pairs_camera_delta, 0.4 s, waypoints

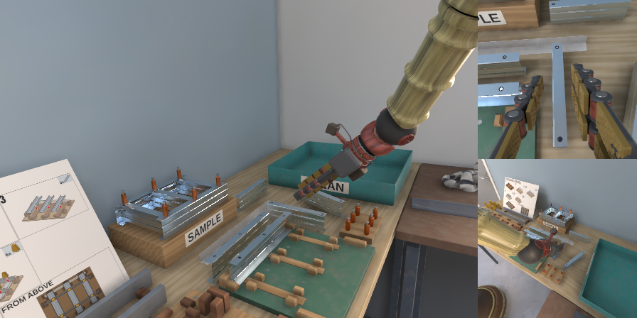R 173 83 846, -57 55 61, 57 -27 78, 34. Base. Camera 431, -7 -95 -30

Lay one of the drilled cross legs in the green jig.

position x=-14 y=+44 z=+27 rotation rx=+0.2 ry=+0.3 rz=+0.1 grip=-4 | base forward=+0 left=+0 turn_left=+0.0
